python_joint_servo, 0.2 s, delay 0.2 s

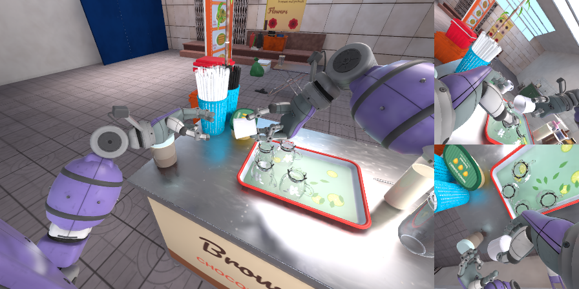R joints 113 6 -66 57 -77 84 -73, 562 143 216, -42 87 -28, 28 -17 -94, 40, tips 16 16 124, 24 70 125, 6 72 125, -10 42 58. L joints 30 30 25 123 77 -55 53, 507 249 216, 39 -91 -16, -92 -39 -3, 77, tips 15 -1 125, 23 -93 125, 6 -93 125, -10 -40 66. Torso joints 384. Camera 177 41 456, 70 38 -61, 48 -88 0
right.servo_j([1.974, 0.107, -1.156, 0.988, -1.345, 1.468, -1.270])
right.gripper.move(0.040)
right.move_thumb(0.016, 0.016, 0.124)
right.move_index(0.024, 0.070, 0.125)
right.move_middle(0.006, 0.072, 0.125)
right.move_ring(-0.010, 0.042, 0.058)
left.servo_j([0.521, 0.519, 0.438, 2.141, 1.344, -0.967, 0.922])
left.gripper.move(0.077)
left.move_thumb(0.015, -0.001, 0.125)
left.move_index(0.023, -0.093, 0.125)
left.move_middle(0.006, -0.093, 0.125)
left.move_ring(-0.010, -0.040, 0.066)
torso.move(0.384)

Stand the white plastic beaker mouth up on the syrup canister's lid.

right.servo_j([1.841, 0.122, -1.065, 1.030, -1.248, 1.373, -1.293])
right.gripper.move(0.025)
right.move_thumb(0.016, 0.025, 0.124)
right.move_index(0.023, 0.067, 0.125)
right.move_middle(0.006, 0.067, 0.124)
left.servo_j([0.516, 0.404, 0.398, 2.142, 1.316, -0.877, 0.946])
left.move_thumb(0.015, 0.000, 0.125)
left.move_ring(-0.010, -0.040, 0.067)
